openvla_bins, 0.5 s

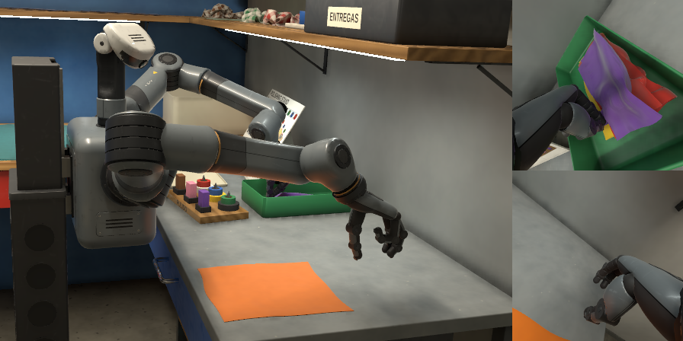R 228 154 1264, 2 97 26, 96 -9 28, 48, tips 17 14 124, 26 79 125, 6 79 125, -13 40 67. L 43 70 1895, -38 84 38, -85 -17 -50, 0, tips 16 -44 123, 24 -50 125, 6 -47 125, -14 -43 57. Base. Camera 549, 5 -97 -24

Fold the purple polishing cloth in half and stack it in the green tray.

128 128 128 128 128 128 128 128 128 128 128 128 128 128 128 128 128 128 128 118 128 125 128 128 128 0 128 128 128 128 128 128 128 128 128 128 128 128 128 128 128
